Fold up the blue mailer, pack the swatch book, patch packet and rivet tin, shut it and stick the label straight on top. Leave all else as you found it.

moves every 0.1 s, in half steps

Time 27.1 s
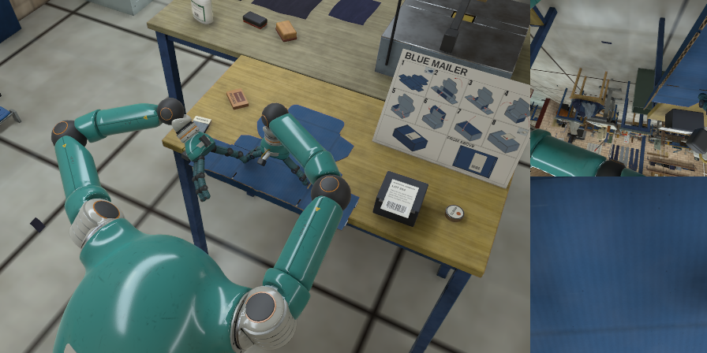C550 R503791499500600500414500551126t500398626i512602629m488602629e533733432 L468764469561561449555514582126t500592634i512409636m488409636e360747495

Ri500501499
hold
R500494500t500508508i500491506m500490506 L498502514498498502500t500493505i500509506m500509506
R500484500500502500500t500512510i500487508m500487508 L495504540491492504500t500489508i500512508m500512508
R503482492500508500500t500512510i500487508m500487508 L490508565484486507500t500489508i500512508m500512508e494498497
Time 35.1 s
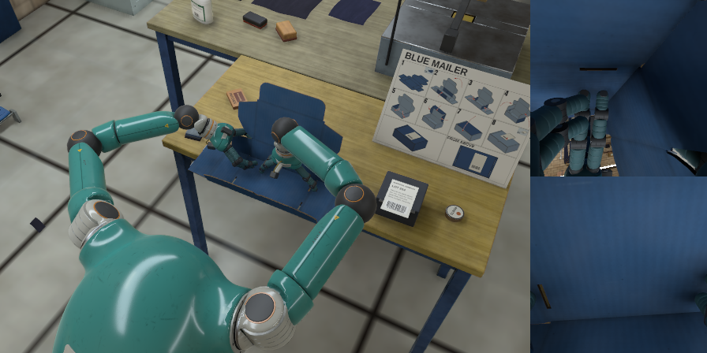C550 R512791493506599513412499548126t500414639i512585640m488580642e546730422 L486785510583554489525481595057t500538645i512463646m488463646e366759497

Rt500512506i500491505m500494503 L500522498523502496500
L500520498514502499500
Rt500511505 L500516498508500501500t500497500
Rt500509505i500492504m500496502
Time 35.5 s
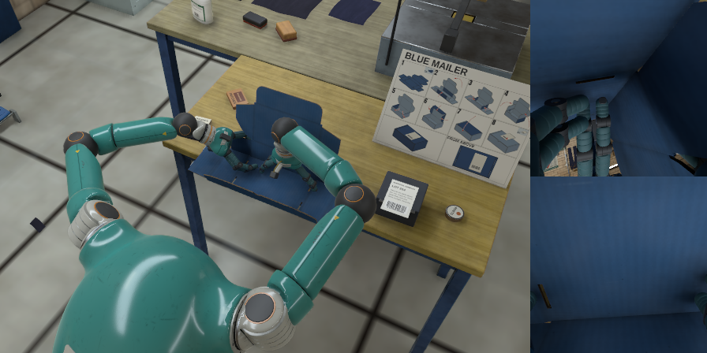C550 R512791493507599513412499548126t500415639i512585640m488580643e546730422 L486787510585552494525470592056t500537645i512464646m488463646e364759496

Rt500508504i500494503m500497501 Lt500498500
Rt500507504m500498501 Li500498501
Rt500505502i500496502m500499500 L499516504
R499530508496504497500 L500516510502504502500t500499500
R498528514496508497500 L501516516i500498501
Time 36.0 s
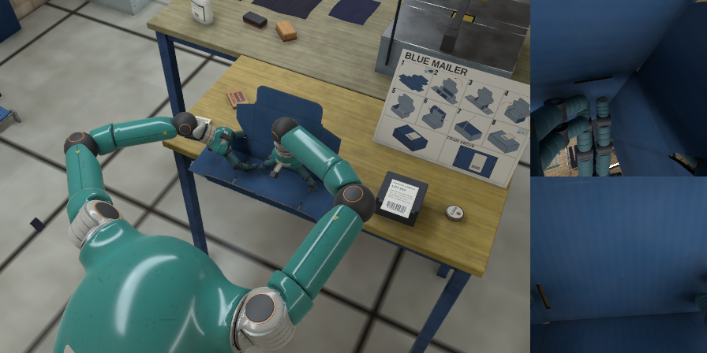C550 R512791494506599513413499549126t500413638i512586639m488581642e546730422 L486786511585552493526470592057t500537645i512462646m488463646e364759496

R496526520497510495500t500508504i500494503m500498501 L500516522504504503500i500498501
R498524520497510495500t500513507i500490505m500494503 L498516522504504503500
Rt500519509i500486507m500489505 Lt500500501i500499501
hold
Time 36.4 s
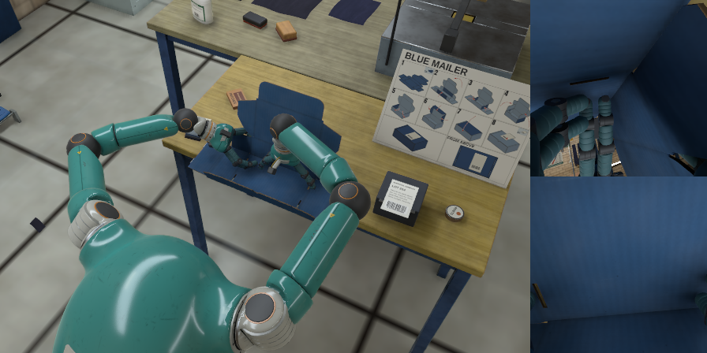C550 R512791496507599513415499552126t500415639i512585640m488580642e543731425 L486786513585551491528470591057t500537646i512463647m488463646e366761496

R502526502t500516507i500487506m500491504 Li500498501
Rt500512506i500490505m500494503 Lt500500499
R502504502500500500500t500510504i500492504m500496502 Lt500500499
L499516504503500505500
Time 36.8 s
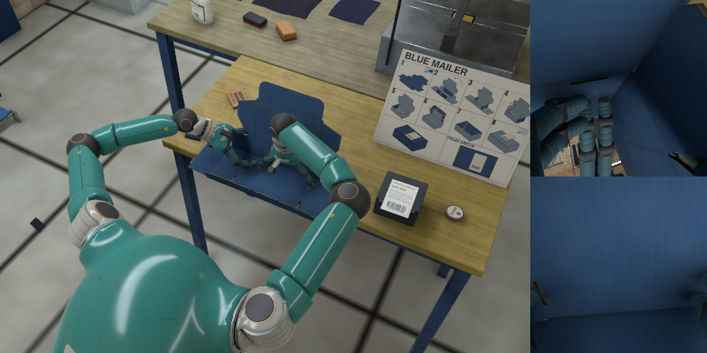C550 R512790497507599513414499551126t500420642i512581642m488577644e543730424 L486786513585551491528470591057t500538646i512463647m488463646e366761496

Ri500493503
R500508502
Rt500506503
R502502502500500500500
Li500497501
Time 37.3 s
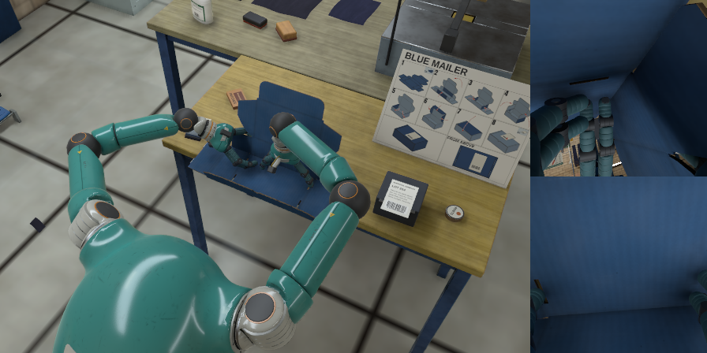C550 R512790497507599513414500551126t500421643i512580642m488576645e543730425 L487786513585552491528471591058t500538645i512463647m488463646e366761496

hold
R500504500m500499500
R500502502500500500500
hold
R500502500i500497502
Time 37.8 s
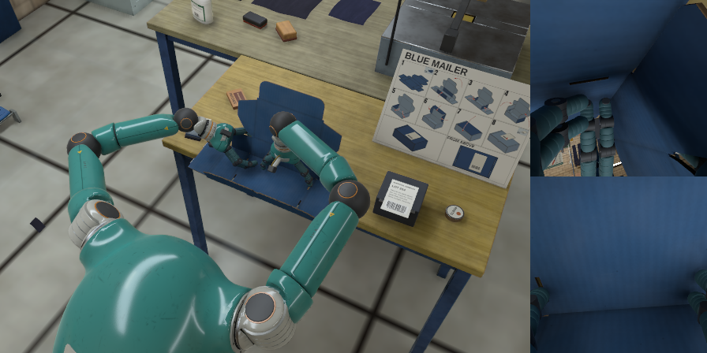C550 R512790497507599512414500551126t500425644i512578643m488575645e543730425 L487786513585552491528471592058t500538645i512463647m488463646e366761496

hold
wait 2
Ri500498501m500501500 L498518500
R502502502498502500500t500497498i500501499m500504498 L499520496506500503500
R500492500496506497500t500491495i500507496m500509495 Lt500501500
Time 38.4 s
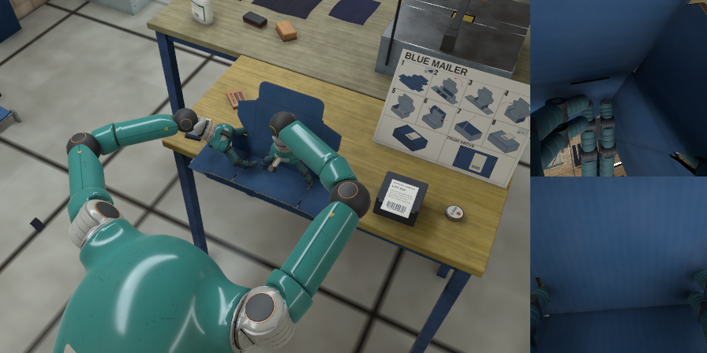C550 R512790497507599512414500551126t500425644i512578644m488576644e543730425 L486786513585552491528470591058t500538645i512464647m488463646e365760496

R503478494t500487493i500509495m500511494
R516460468500504498500 L498520500t500499500i500495500
R531450441500508500500 Li500494500
R548462425497520504500 Li500494501
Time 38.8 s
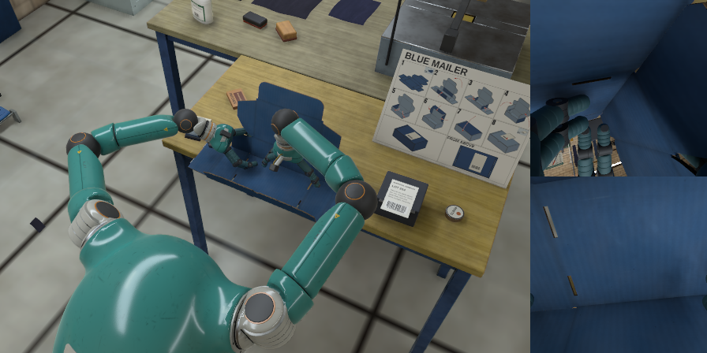C550 R515782490509599511417502555126t500412637i512586639m488586639e547725420 L487787513585551491528470591058t500539645i512465646m488463646e365760496

R562482424495534505500e556482437 Li500493501
R569498423493542507500e555488431 Lt500498500
R571502423493546507500e551498432
R573506424491548506500e548500427 Li500492501
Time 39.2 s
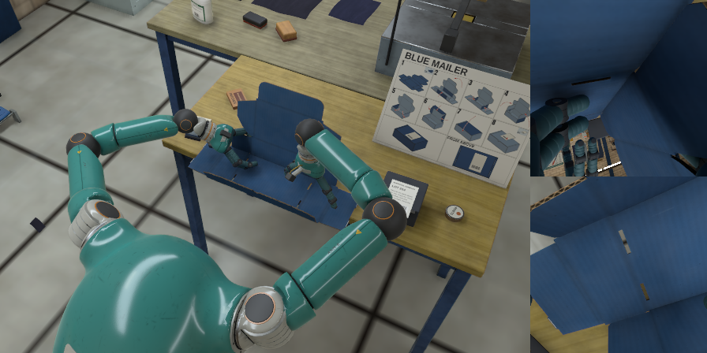C550 R527780474507600506433501574126t500412637i512586639m488586639e560723404 L487787513585551491528470591058t500539645i512465646m488463646e365761496

R575504424491550504500 Lt500498500
R575502424491548504500 Li500492502
R574506430493546507500 Lt500498500i500492502
R576514459495540505500 Li500491502
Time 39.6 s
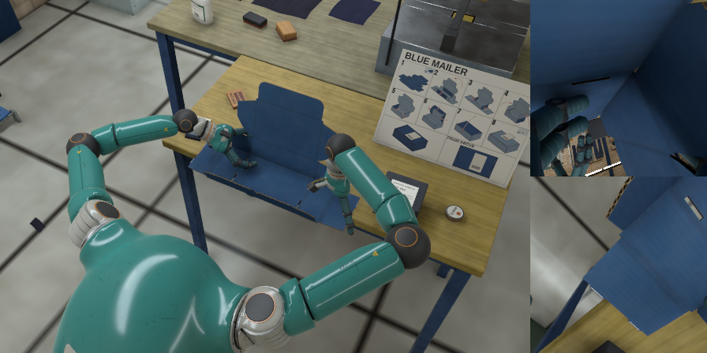C550 R545781456503600498469503595126t500412637i512586639m488586639e568724387 L486787513585551491527470591057t500538645i512465646m488463646e365760496

R578524494495532503500
R572526539496518501500e493510527 Lt500498500
R556522573498504500500 Li500490501
R532512591500494498500
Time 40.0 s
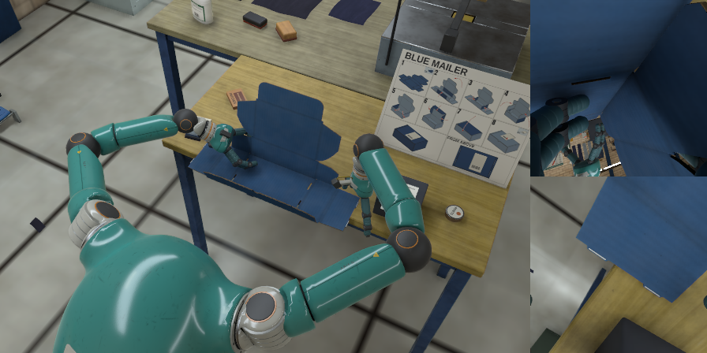C550 R560785461500600495483505598126t500412637i512586639m488586639e568726391 L486786513585551491528470591057t500538646i512464647m488463646e365760496

R506506589500488498500 Li500489501
R470500566500474498500
R445498535503460496500
R460494485506456489500e508480477 Lt500499500
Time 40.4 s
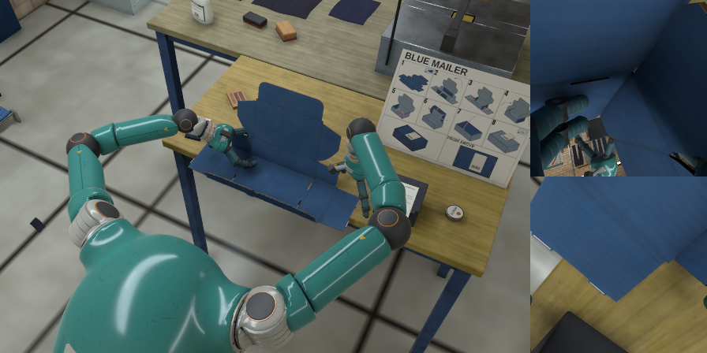C550 R556786475502600495466506594126t500412637i512586639m488586639e561729404 L486786513585551491527470591057t500538646i512464646m488463646e365760496

R483492446511454482500e530472436 L498520498i500489501
R482494452514450480500e530484436
R467496482516446480500e517494462
R460500517515442482500e504496491
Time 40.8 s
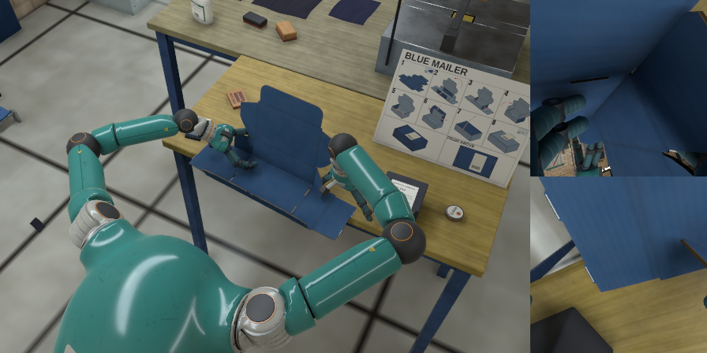C550 R551784467517598509435504576126t500412637i512587639m488586639e567725393 L487786512585552491528469591058t500537646i512461647m488463646e366760496

R463502538515444486500e497500508 Lt500501500
R464504552514456490500i500502499e489504525 Li500493501
R463504556512470492500i500502498
R466504553509484496500m500511495 Li500493502
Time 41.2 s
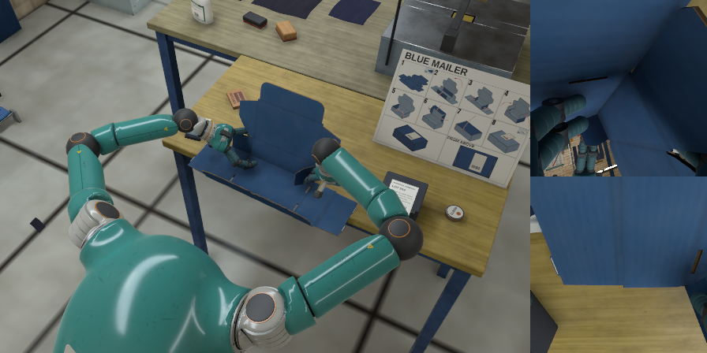C550 R544785477520595525414505551126t500412637i512587639m488577643e565725397 L486786513585552491528470591060t500539646i512461647m488463646e365760496

R474504540507494497500m500513494 Li500493501
R490502521i500501500m500508495 Lt500498500i500494501
R499500508m500505497 Li500494501
Ri500500501
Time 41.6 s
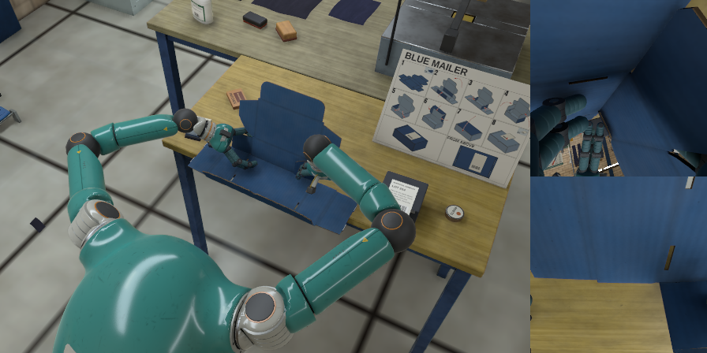C550 R540785482521594528412505548126t500412637i512588638m488588638e563726401 L486786513585551491527470591060t500539646i512462647m488463646e365760496

Lt500497500
R504500501 Li500495501
R511500486498504502500m500501500
R520498469495508503500m500499501
R527496454493514505500m500497502
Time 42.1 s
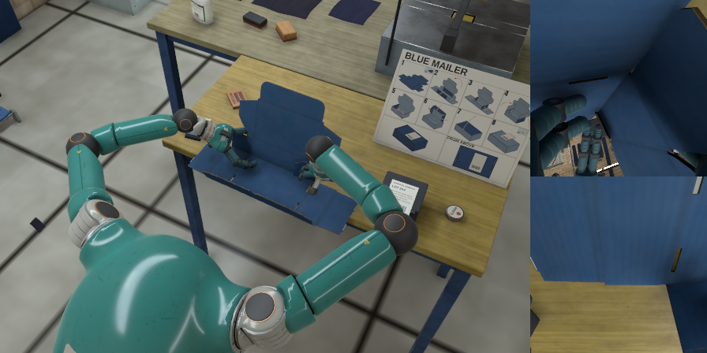C550 R542785479520594526414505550126t500412637i512587639m488592636e564726398 L486786513585551491527470591059t500539646i512462647m488463646e365760496

R530494446491522506500m500496502 Lt500497499
R530496448488538510500m500496502 Li500496501
R528502448486546512500e506490481 Lt500497500
R524510435486528510500
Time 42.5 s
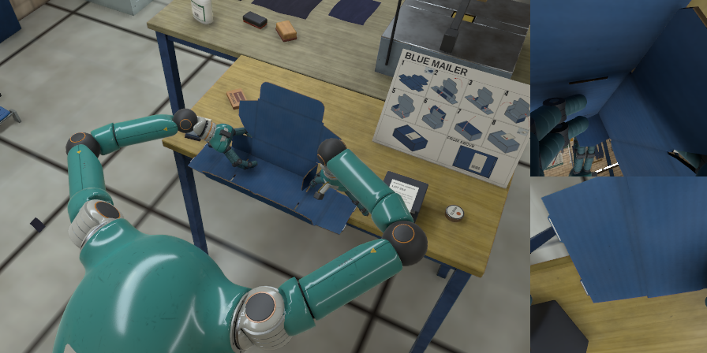C550 R548784467519597514429504570126t500412637i512587639m488587638e567724392 L486786513585551491528470591058t500538645i512462647m488463646e365760496

R520516420486500508500 Li500496501
R517522407490476508500
R511524402493466507500 Li500497501
R495520402495472503500
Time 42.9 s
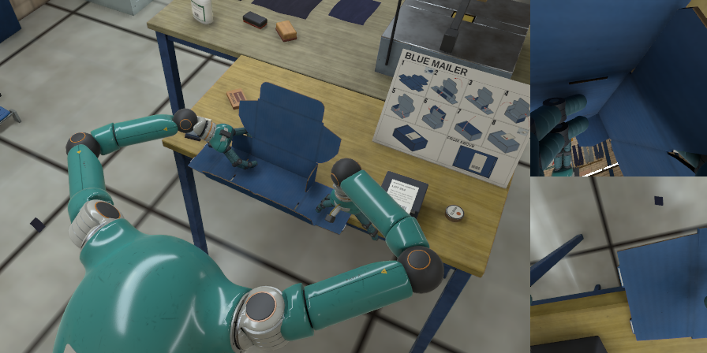C550 R551788447513599508421505561126t500412637i512587639m488587639e572726374 L486786513585551491528470591058t500538645i512462647m488463646e365760496

R476512406497482504500
R456504427498490502500e501490449
R441500455
R433500498498496502500 Li500498501
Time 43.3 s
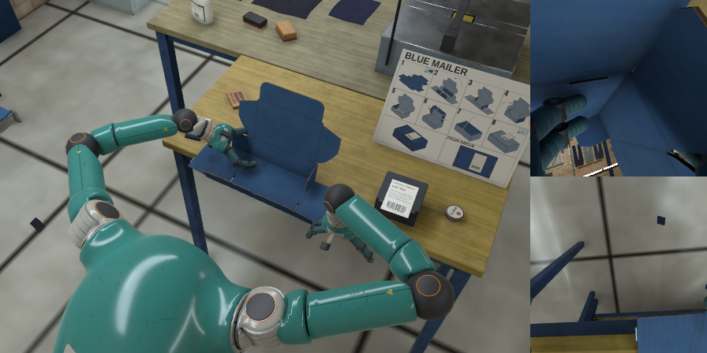C550 R543790431511599508415505553126t500412637i512587639m488587639e573724363 L486786513585551491527470591058t500538645i512462647m488463646e365760496

R443500534498494502500
R491490551
R539480556
R546476561
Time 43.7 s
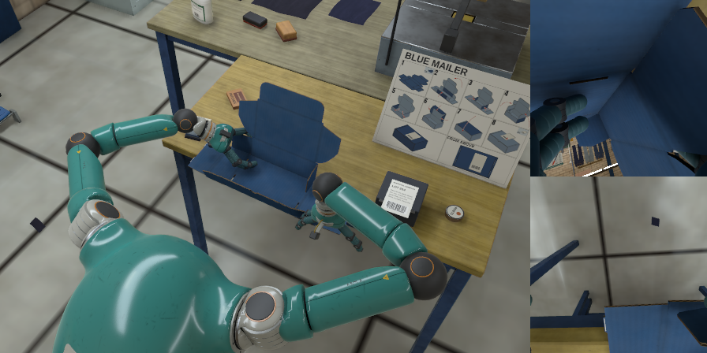C550 R539787440511599508414505551126t500412637i512587639m488587639e572724373 L486786513585552491528470591058t500538645i512462647m488463646e365760496

R526478570498500502500e487490550
R491482574493500503500
R465490569493502505500m500501499
R446502551493502505500m500502499 Li500498500
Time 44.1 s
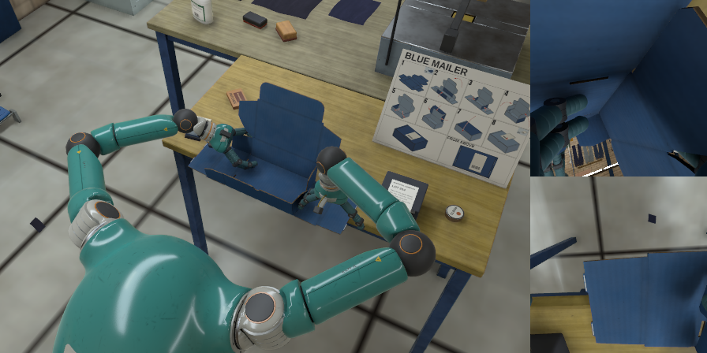C550 R539783455508600503414505551126t500412637i512587639m488585639e568723387 L486786513585551491527470591058t500538645i512462647m488463646e365760496

R440508530491500504500
R447510513491500504500i500503498
R460510507495500503500i500504497
R479508502498500502500 Li500499501
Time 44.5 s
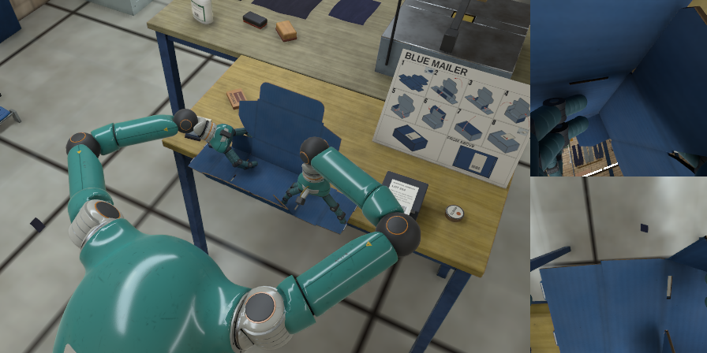C550 R528785459505600498414505550126t500412637i512586639m488588638e564724398 L487786513585551491527470591058t500538645i512462646m488463646e365760496

Ri500503498
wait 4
Li500499501
hold
Lt500498501
hold
Ri500499500 Lt500498500
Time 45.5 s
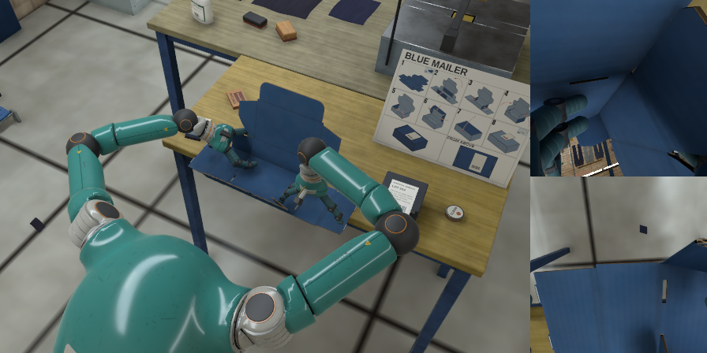C550 R527785459505600498414505550126t500412637i512588638m488588638e564724398 L486786513585551491528470591058t500538646i512463647m488463646e365760496

R502500502t500504503i500496503m500495504 Lt500498500
R512494500502500498500t500505504i500494505m500494504
R525490496505500497500t500505503i500491506m500493504 Li500500501
R539488489507500497500t500506504i500494504m500494504
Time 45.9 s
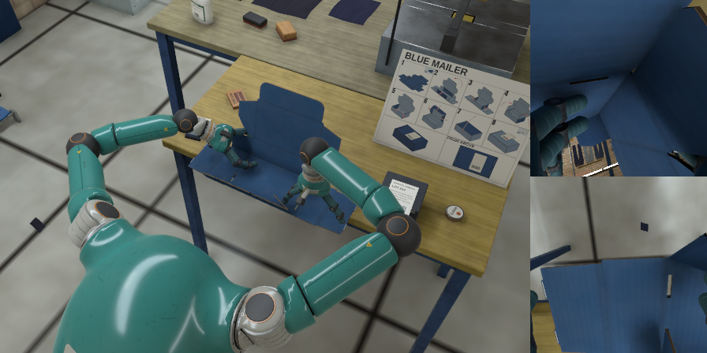C550 R530784459506600499414505551126t500416640i512583642m488582642e565724396 L486786513585551491528470591058t500538646i512463647m488463646e365760496

R546488482509498496500t500503502i500497502m500496502e519490453
R548494472509498496500t500510505i500493503m500491504e520490443 Lt500498499
R549502462508500499500t500519506i500485505m500484505
R567514457506504509500t500516506i500487505m500487505
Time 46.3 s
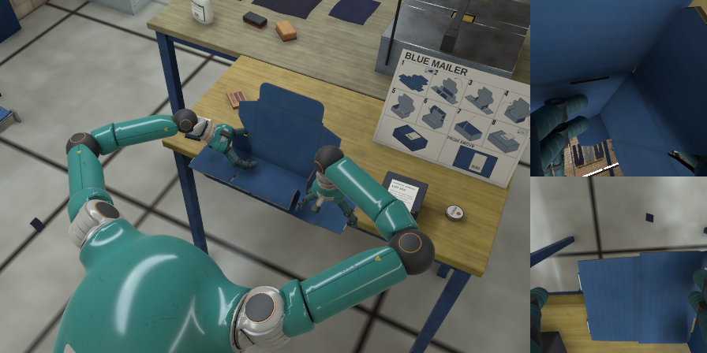C550 R540783452508600506414504551126t500427646i512574646m488573646e570723384 L486786513585551491528470591058t500538645i512463647m488463646e365760496

R583522454506506521500t500494498i500504499m500505498
R592528453505508527500i500509497
R592530452507510530500
R582538438512514533500
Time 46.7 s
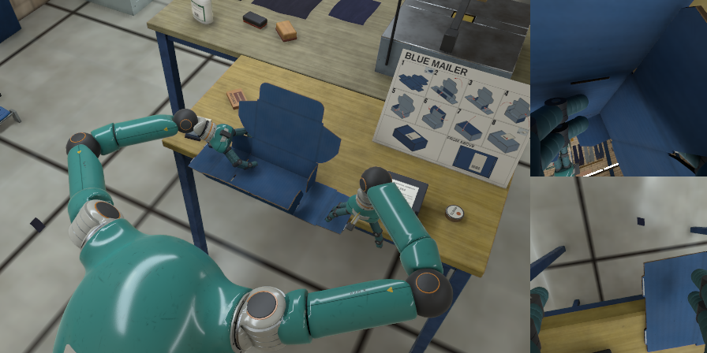C550 R558788442490599511418485555126t500422644i512577645m488576645e574728363 L486786513585552491528470591058t500538645i512463647m488463646e365760496

R566550425518518536500t500499499 Li500499500
R538574436523518533500
R511592459521514528500 Lt500499500
R483582491513508519500
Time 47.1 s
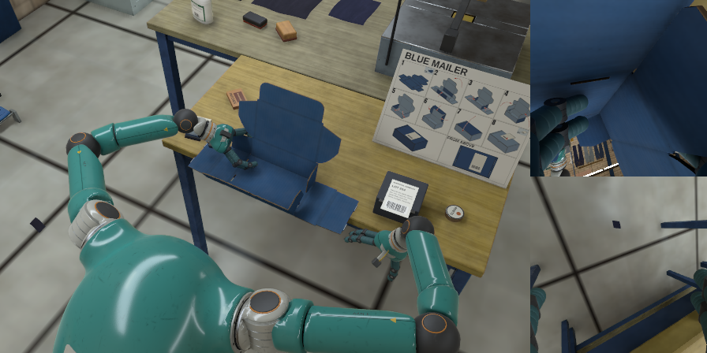C550 R566803429468591528432458560126t500421643i512578645m488577644e573730343 L486786512585552491528470591058t500538645i512463646m488463646e365760496

R466558518506504509500e505510515 Li500498501
R461532527504500503500e506504523
R465510524
R479502513
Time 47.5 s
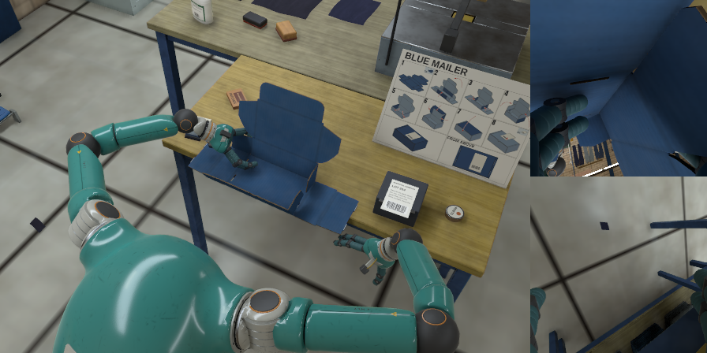C550 R559811433465588532434453559126t500421643i512578645m488577644e574732347 L486786513585552491528470591058t500538645i512463646m488463646e365760496

Lt500498501
hold
hold
R497482506t500511502i500491502m500493502 L498520502506500503500
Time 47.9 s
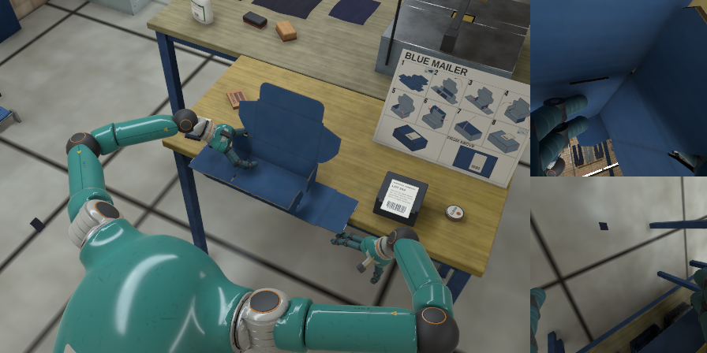C550 R558811434465588532434453559126t500421643i512577645m488577645e574732347 L486786513585551491528470591058t500538646i512463646m488463646e365760496

R490460510t500515502i500487502m500489502 L498520500508500501500t500498500i500499501
R484444511500504500500t500514502i500490502m500491502 L496518499510500500500
R479436513498512500500t500510500i500487500m500487500 L496518499514500499500
R471432513498524500500t500506500i500488500m500488500 L496518499514500499500t500498499
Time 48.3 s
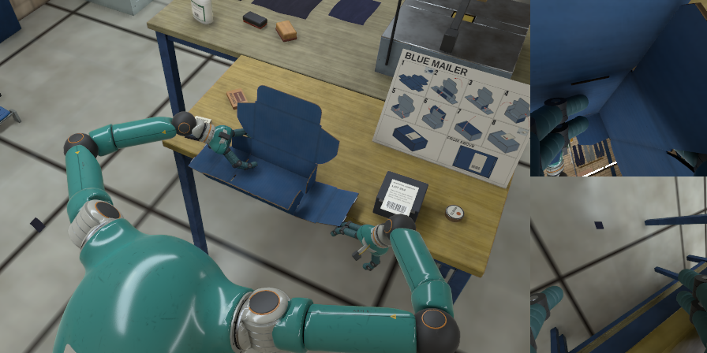C550 R554798436468589533438454564106t500438646i512561647m488561647e573730345 L486786512587549494526465590057t500538646i512464646m488463646e364760495

R463434514496536497500t500505500i500489500m500489500 L498516500514500499500
R454436518494548497500t500504500i500489500m500489500 L498516502516500499500
R447438525496556499500t500505500i500489500m500489500 L496516499516500499500i500496501
R443446532498560500500t500506500i500496500m500491500 L496516499514500501500
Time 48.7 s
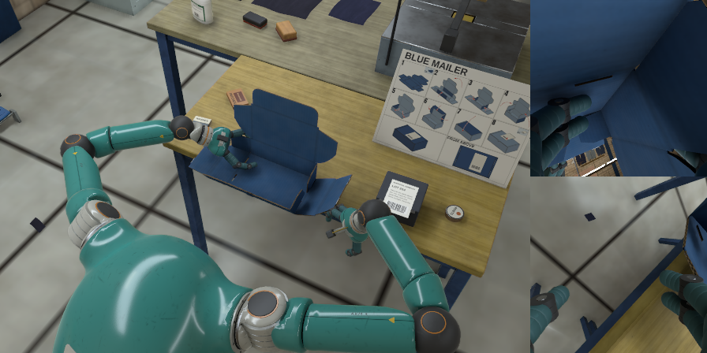C550 R544784440483590541465456583085t500444646i512545647m488548647e572726345 L486785512589545497524458588056t500538645i512467646m488463646e362760495

R444454539500562500500t500508500i500497500m500496500 L498518502514502502500t500499500i500494501
R444462549504566501500t500509500m500497500e504482578 L500518502511502504500i500492501
R445470555508568501500t500501500i500497499m500497500 Lt500499500
R440478550511570508500t500508500i500491499m500489499 L498520502i500491501
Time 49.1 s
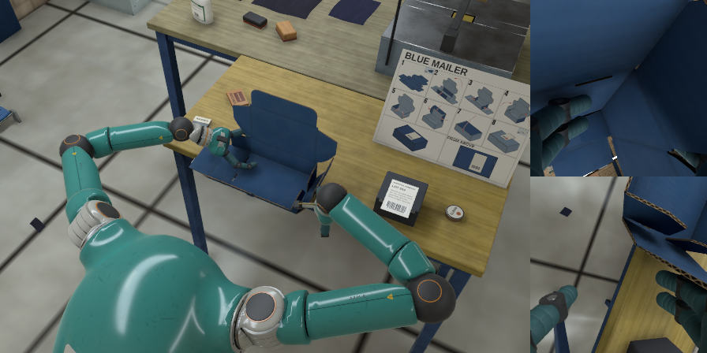C550 R534777450503588547503453588075t500451646i512543647m488544647e573723360 L486785512590544498523456587056t500538645i512467646m488463646e361761494

R438486538515572519500t500518498i500485498m500484498 Lt500499500i500490501
R439490526519572530500t500503500i500504500m500502500
R441494514522568538500t500497500i500510501 Li500489501
R448494509522556538500i500514501 Li500488501
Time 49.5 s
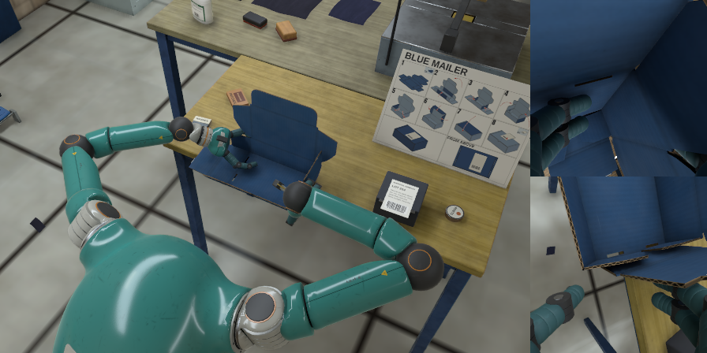C550 R519774456512582556560449562068t500457646i512541647m488541647e571722377 L486785512590544498523456587056t500538645i512466646m488463646e361761494

R460494507517544531500i500510500e490498533
R477498504511528518500 Li500487501
R491500503 Li500486501
R500500502500502502500
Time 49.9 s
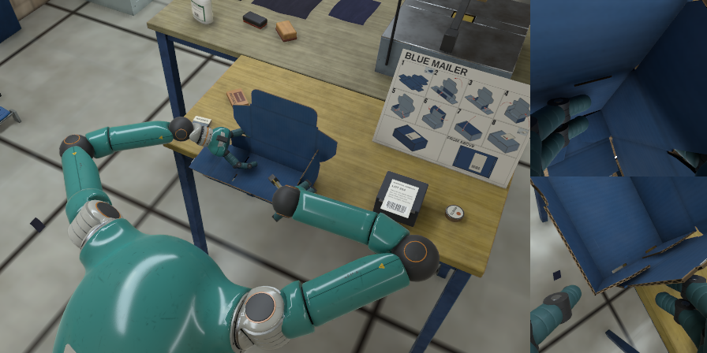C550 R515773457513579560574453547074t500455646i512549647m488543647e570722382 L486785512590544498523455586056t500538645i512466646m488463646e361761494

Ri500499500 Li500485501
Ri500498500
Rt500497500i500500499m500503500 Li500484501
R503502505502496502500
R508504514503490505500i500499500 Li500483501
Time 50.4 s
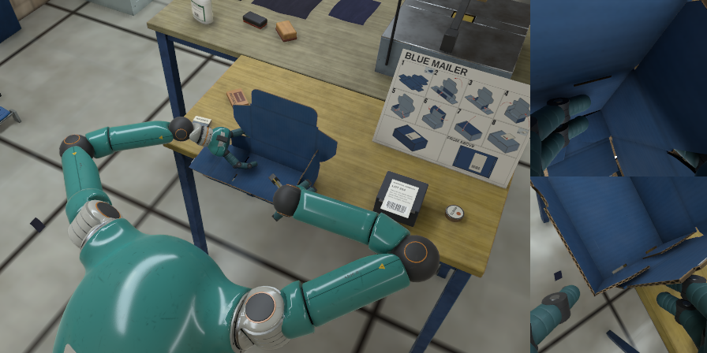C550 R515773457511579560575453548076t500453646i512548646m488545647e570722381 L486785512590544499523455586056t500538645i512466646m488463646e361761494

R513506521505486507500
R513508527504482509500 Li500482501
R515508529504480511500
R517508529506480511500 Lt500500501i500481500
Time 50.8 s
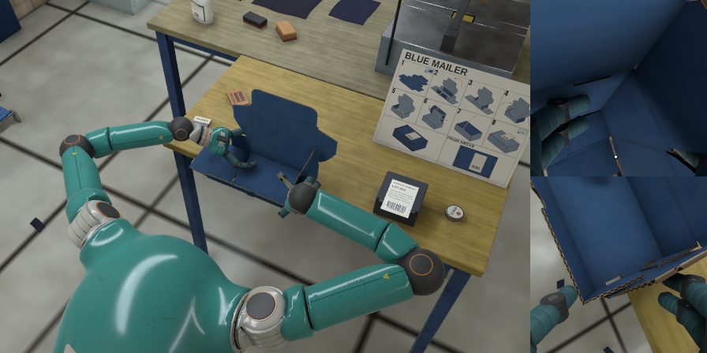C550 R517774462500578563571456554078t500452646i512547646m488546647e572726375 L486785512590544499523455586056t500538645i512466646m488463646e361761494

R513510527505476517500t500501500i500499501 Lt500501500
R512512524502470523500 Li500480500
R509514520500466533500 Lt500500499
R505518517501468541500t500502500 Li500480500
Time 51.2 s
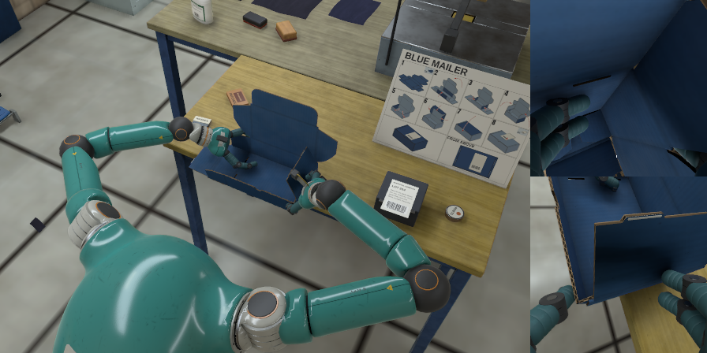C550 R520776467472574562564466569079t500451646i512549646m488546647e574730368 L486785512590544498523456587057t500539646i512465646m488463646e361761494

R504524513500478533500i500497501 Li500479500
R501530508497490518500t500503500i500497501 Lt500499500
R497534504i500497501 Li500478500
R496536501491496504500t500502500i500497501 Li500481500
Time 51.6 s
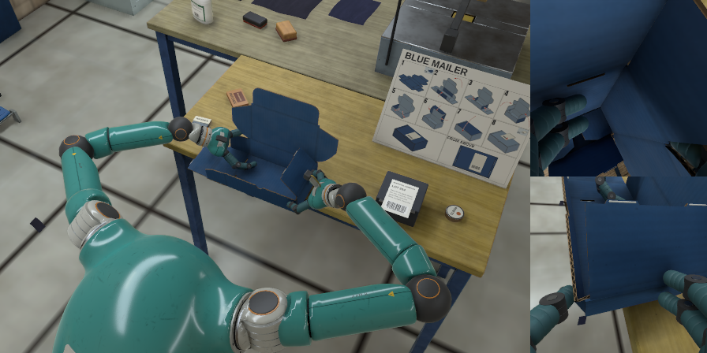C550 R520777469456566561562473574079t500452645i512550646m488546647e575734365 L486785512590544498523456587059t500538645i512462646m488463646e361761494

Rt500504500i500496501m500497500 Li500482500
Rt500507500i500493501m500494500
R498532500487500504500 Li500483500
hold
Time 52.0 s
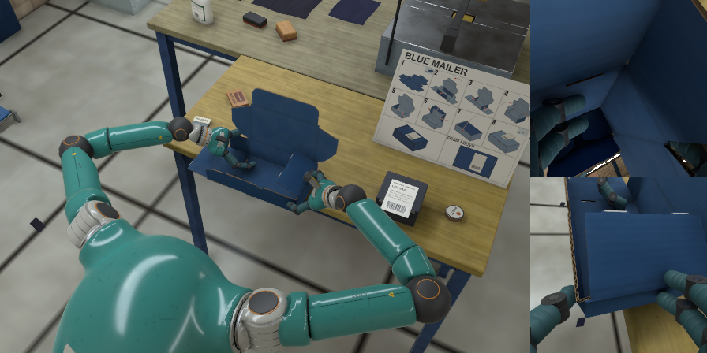C550 R520778469455565561561472574076t500454645i512550645m488545647e575734365 L486785512590543499523455587059t500538645i512461647m488463646e361761494

Rt500504500i500494501m500497500 Lt500499500i500484500
Rt500502500i500495501m500498500
Rt500501500i500496501 Li500485500
Rt500499500m500499500
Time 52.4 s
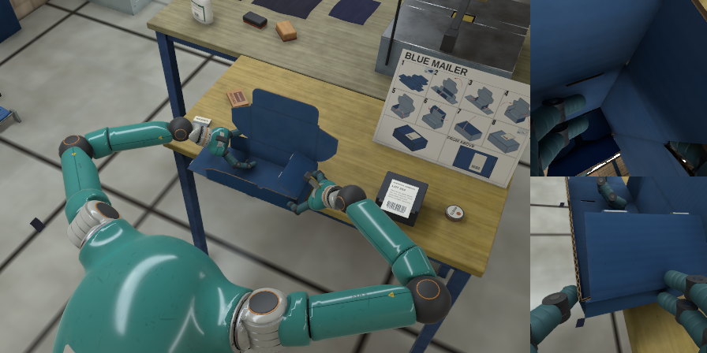C550 R520778469455565561561472574076t500454645i512551645m488545646e575734365 L485785512590543499523455587059t500538645i512461647m488463646e361761494

hold
Li500486500
hold
Ri500497502 L500518500502502511500
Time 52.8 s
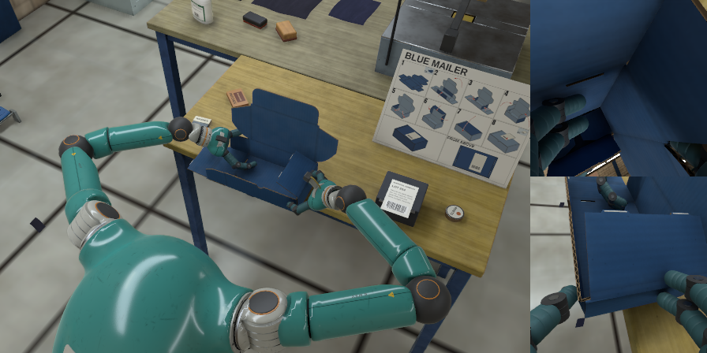C550 R520778469455565561561472574077t500453645i512551645m488545646e575734365 L485785512590543499523455587059t500538645i512461647m488463646e361761494

L495510507489500516500i500487501
L483500517474496522500
L466486529465494526500i500490500
L449470537466494522500t500496500i500506499m500503500
